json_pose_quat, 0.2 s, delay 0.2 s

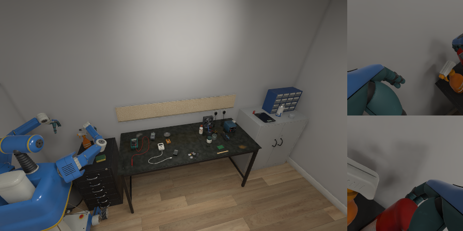R 752 -220 175, 0 0 -100, 99 -14 0, 60, tips 14 7 124, 21 83 125, 4 82 125. L 611 34 402, 0 0 -100, -100 0 0, 96, tips 15 12 123, 21 -106 124, 4 -106 125. Base. Camera -873 -755 1328, 82 -22 -53, -26 -97 0
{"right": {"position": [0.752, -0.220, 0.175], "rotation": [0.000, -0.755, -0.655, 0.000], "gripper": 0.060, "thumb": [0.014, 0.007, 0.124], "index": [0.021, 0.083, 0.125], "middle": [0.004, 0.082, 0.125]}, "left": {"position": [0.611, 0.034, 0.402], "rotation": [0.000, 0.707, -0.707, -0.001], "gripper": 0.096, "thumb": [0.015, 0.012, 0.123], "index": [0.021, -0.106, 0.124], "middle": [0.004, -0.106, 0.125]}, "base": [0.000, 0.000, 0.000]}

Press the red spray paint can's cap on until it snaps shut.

{"right": {"position": [0.752, -0.220, 0.174], "rotation": [0.001, -0.755, -0.655, 0.001], "gripper": 0.090, "thumb": [0.015, -0.008, 0.123], "index": [0.021, 0.096, 0.125], "middle": [0.004, 0.097, 0.125]}}
